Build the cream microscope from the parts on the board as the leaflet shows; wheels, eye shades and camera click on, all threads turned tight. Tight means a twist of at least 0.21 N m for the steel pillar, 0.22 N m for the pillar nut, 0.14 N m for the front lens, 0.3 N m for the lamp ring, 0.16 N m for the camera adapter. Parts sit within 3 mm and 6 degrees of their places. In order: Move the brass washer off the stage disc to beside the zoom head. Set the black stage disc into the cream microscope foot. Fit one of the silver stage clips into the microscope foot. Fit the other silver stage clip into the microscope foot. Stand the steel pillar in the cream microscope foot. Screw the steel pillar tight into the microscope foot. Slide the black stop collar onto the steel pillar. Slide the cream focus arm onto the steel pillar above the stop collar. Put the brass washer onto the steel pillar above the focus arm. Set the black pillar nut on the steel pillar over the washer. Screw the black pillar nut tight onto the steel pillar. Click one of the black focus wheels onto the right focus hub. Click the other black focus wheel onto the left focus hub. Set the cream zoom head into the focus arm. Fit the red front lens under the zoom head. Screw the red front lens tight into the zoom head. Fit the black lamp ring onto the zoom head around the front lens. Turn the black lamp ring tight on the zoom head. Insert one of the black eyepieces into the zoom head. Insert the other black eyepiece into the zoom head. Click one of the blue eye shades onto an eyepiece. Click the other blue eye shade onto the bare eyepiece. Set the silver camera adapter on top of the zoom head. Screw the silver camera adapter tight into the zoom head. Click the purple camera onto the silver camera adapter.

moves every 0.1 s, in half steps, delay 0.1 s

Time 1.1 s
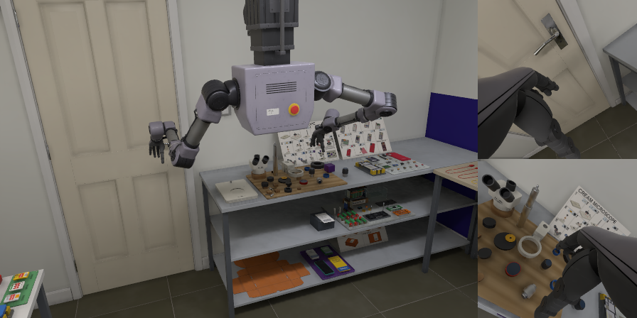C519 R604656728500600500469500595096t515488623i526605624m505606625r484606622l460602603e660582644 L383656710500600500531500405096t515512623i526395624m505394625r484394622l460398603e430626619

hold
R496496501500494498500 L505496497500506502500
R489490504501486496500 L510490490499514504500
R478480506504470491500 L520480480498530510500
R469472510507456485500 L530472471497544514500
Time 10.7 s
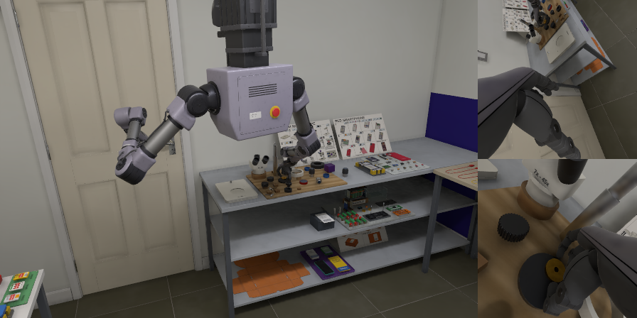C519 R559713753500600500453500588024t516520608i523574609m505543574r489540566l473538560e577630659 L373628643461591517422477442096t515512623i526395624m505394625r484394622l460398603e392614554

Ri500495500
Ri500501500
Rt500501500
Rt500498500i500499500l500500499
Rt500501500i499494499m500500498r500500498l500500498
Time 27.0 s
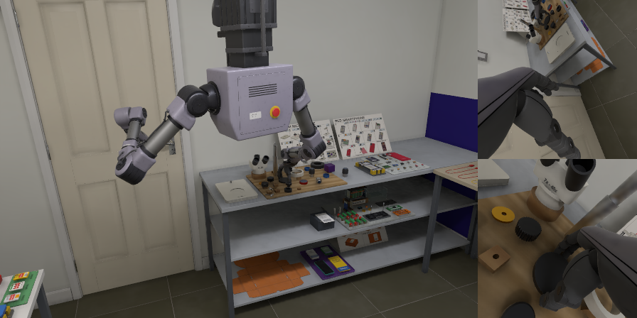C519 R558710746500600500453500588073t515504624i525591625m505593625r489540559l473539553e584631651 L373628642461591516422477442096t515512623i526395624m505394625r484394622l460398603e392614554

R457440481500480500500
R429446467500466500500r500501498l500501498
R403456456500454502500
R389466451498448502500
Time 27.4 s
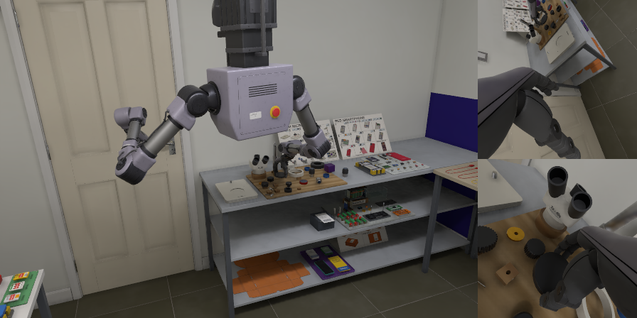C519 R547698741501600501437500578073t515504624i525591625m505593625r488542557l472540551e586631647 L373628643461591516422477442096t515512623i526395624m505394625r484394622l460398603e392614554

R386472448498444502500
R386478448500444502500
R384486448500444502500
R384496448498446502500
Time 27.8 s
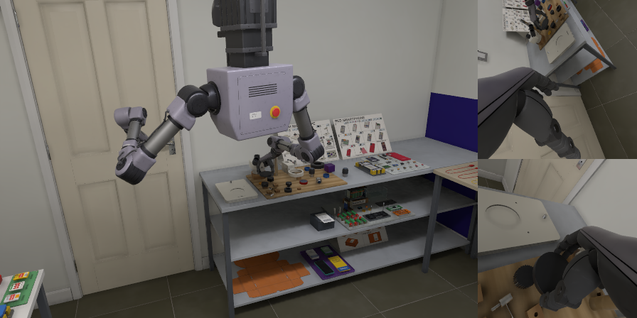C519 R523693729500600501411500546073t515504624i525591625m505593625r488542556l472540551e573637645 L373628643461591516422477442096t515512623i526395624m505394625r484394622l460398603e393614554

R384504450498446502500
R382514448500444500500
R386520448500446500500
R407528457500456502500
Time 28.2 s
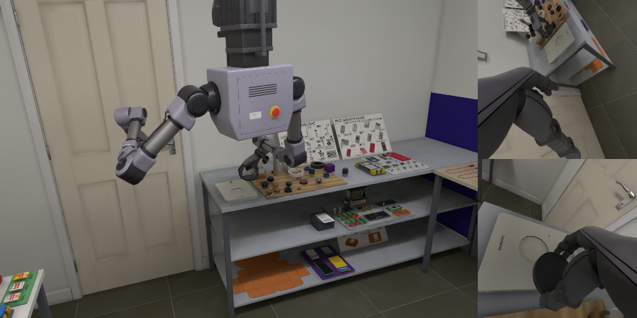C519 R498695718500600501400500507073t515504624i525591625m505593625r488542556l472540551e549640645 L373628643461591516422477442096t515512623i526395624m505394625r484394622l460398603e393614554

R433538470500468502500
R464540485498482500500
R487534493
R500522500
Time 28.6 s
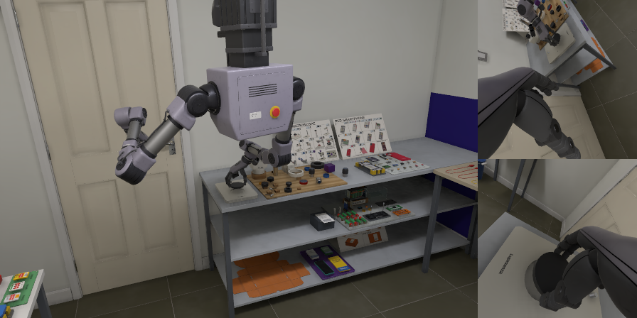C519 R485703712500600499401500486073t515504624i525591625m505593625r488542556l472540551e539639646 L373628643461591516422477442096t515512623i526395624m505394625r484394622l460398603e392614554

hold
hold
hold
R502504498508500502500
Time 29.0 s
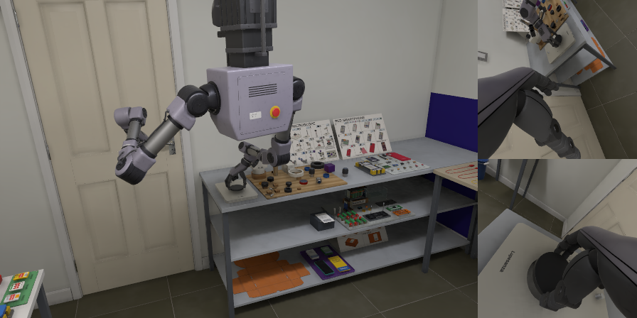C519 R486705712500600499401500486073t515504624i525591625m505593625r488542556l472540551e539639647 L373628643461591517422477442096t515512623i526395624m505394625r484394622l460398603e392614554

R503510496514500503500
R503512495514500503500
R503512496514500503500
R502510498
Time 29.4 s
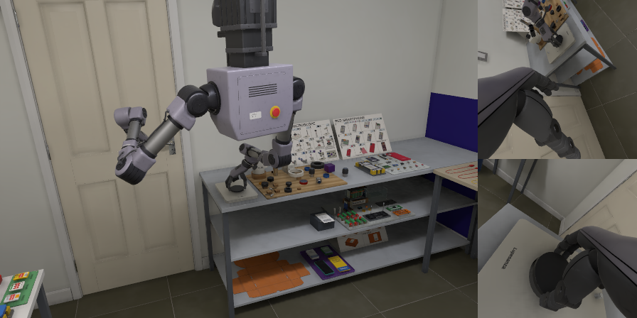C519 R486707712498600508401499486073t515504624i525591625m505593625r488542556l472540551e541640642 L373628642461591516422477442096t515512623i526395624m505394625r484394622l460398603e392614554

R501508496
R500504498
R500502498
R500502498
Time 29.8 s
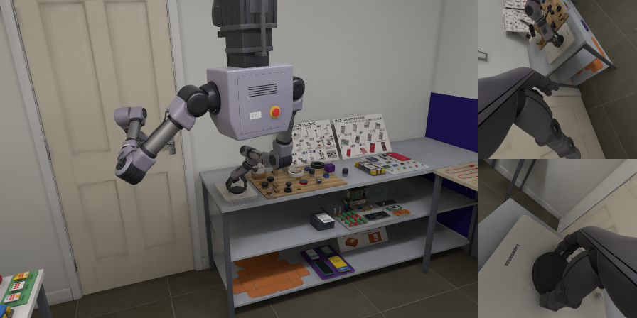C519 R486708711497599511401499486073t515504624i525591625m505593625r488542556l472540551e541640641 L373628643461591517422477442096t515512623i526395624m505394625r484394622l460398603e392614554

hold
Rt503519499r500501500
hold
Rt502514500i499493501m500493500
Rt500505500i500498500m500498500
Rt499500500i500501500m500501500r500499500
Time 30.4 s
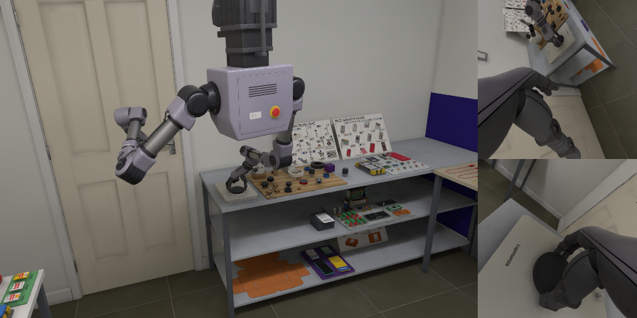C519 R486708711498599511401499486073t515504624i525592625m505593625r488543556l472540551e541640641 L373628643461591517422477442096t515512623i526395624m505394625r484394622l460398603e392614554

Rt499499500
Rt500499500m500501500
Rt500499500i500501500m500501500
Rt500497500i500503500m500503500
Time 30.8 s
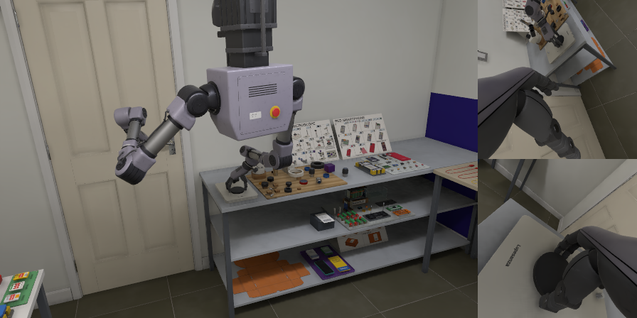C519 R486709711497599510401499486077t514502624i525593625m505595625r488542556l472540551e541640641 L373628643461591517422477442096t515512623i526395624m505394625r484394622l460398603e392614554

Rt500491500i501507500m500506500r500499503l500499502
Rt501488500i501508500m500507500r500499505l501498505
Rt501490499i500504500m500504500r500499505l501498507
Rt501498500m500501500r500499506
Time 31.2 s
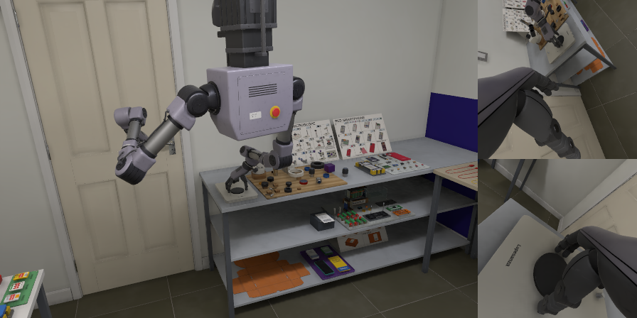C519 R486709711497599510401499486094t515492624i525601625m505601625r488541559l473538554e541640641 L373628643461591517422477442096t515512623i526395624m505394625r484394622l460398603e392614554

Rr500499506l500500504
Rt500508502i500497501m500497500r500500504
Rt500501500i500499500m500499500r500500502
Rt500503500i500498500m500498500
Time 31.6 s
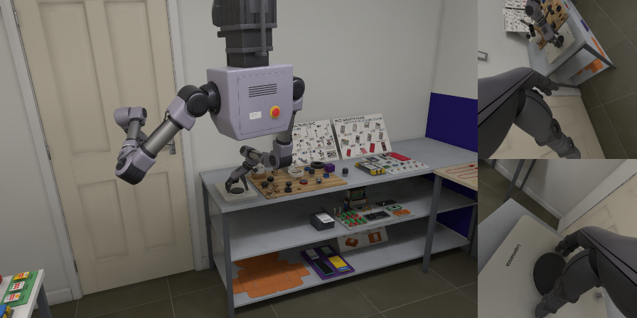C519 R486709711497599510401499486091t515494625i525599626m505600625r489540565l473538559e541640641 L373628643461591517422477442096t515512623i526395624m505394625r484394622l460398603e392614554

Rt500506501i500497500m500496500r500500498l500500499
R500498498t500509502i500496501r500500497l500500497
R500488498t500505501i500499501m500498500
R501478496t500494499i500503500m500503500r500500502l500500502
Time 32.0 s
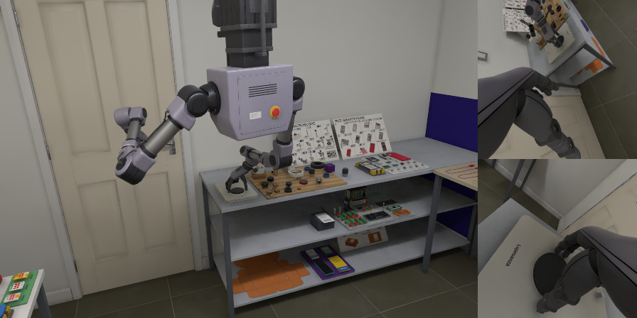C519 R487708711497599511401499486081t515500626i525596626m505596625r489540563l473538557e541640640 L373628643461591517422477442096t515512623i526395624m505394625r484394622l460398603e392614554

R501466496i500504499m500504500
R501458496
R501462496
R500472498
